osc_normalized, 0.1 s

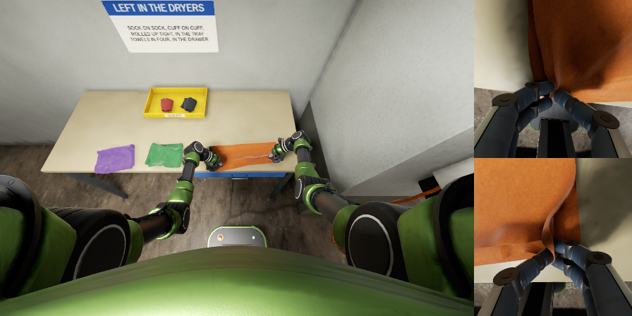R 563 -229 842, 0 8 -100, 0 -100 -8, 0, tips 0 -4 146, 12 5 147, -12 3 147. L 509 131 837, 0 -3 -100, 7 -100 3, 0, tips 0 10 146, 12 -7 147, -12 -7 147. Base. Head 0 63. Camera 97 -1 1784, 45 0 -89, 0 -100 0

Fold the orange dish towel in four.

[0.000, 0.000, 0.000, 0.000, 0.000, 0.000, 1.00, 0.000, 0.000, 0.000, 0.000, 0.000, 0.000, 0.000, 0.000, 0.000, -0.004, -0.003, 0.003, 0.000, 0.000, 0.000, 1.00, 0.000, -0.008, 0.000, 0.000, 0.009, 0.000, 0.000, 0.009, 0.000, 0.000, 0.000, 0.000, 0.000, 0.000]
